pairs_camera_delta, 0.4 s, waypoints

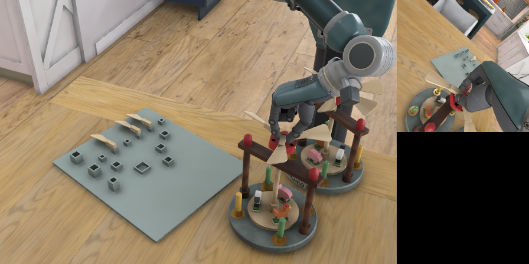R 167 6 973, -10 79 60, -95 -26 18, 0, tips 15 36 124, 16 57 125, 7 45 63, -10 42 56, -22 41 51. Base. Camera 869, 0 -79 -62

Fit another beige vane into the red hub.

position x=+0 y=+2 z=+1 rotation rx=+1.0 ry=-0.3 rz=-1.5 grip=+1 thumb thumb_x=+2 thumb_y=+14 thumb_z=-5 index index_x=+3 index_y=-14 index_z=-5 middle middle_x=+0 middle_y=-1 middle_z=+0 ring ring_x=+0 ring_y=+0 ring_z=+0 little little_x=+1 little_y=-1 little_z=+1 | base forward=+0 left=-1 turn_left=+0.0
